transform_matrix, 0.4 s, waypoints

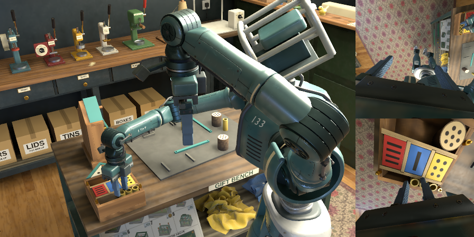R 542 -139 89, 0 1 -100, -59 -81 0, 31. L 327 228 535, 0 0 -100, 0 -100 0, 110. Base. Camera 370 937 935, -3 -88 -48, -100 7 -5
right matrix: 0.809 -0.587 -0.005 0.542 -0.587 -0.809 0.009 -0.139 -0.009 -0.005 -1.000 0.089; gripper: 0.031
left matrix: 1.000 0.000 0.000 0.327 0.000 -1.000 0.000 0.228 0.000 0.000 -1.000 0.535; gripper: 0.110
base: 0.000 0.000 0.000

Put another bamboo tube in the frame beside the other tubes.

right matrix: 0.825 -0.566 -0.005 0.528 -0.565 -0.825 0.009 -0.154 -0.009 -0.005 -1.000 0.117; gripper: 0.035
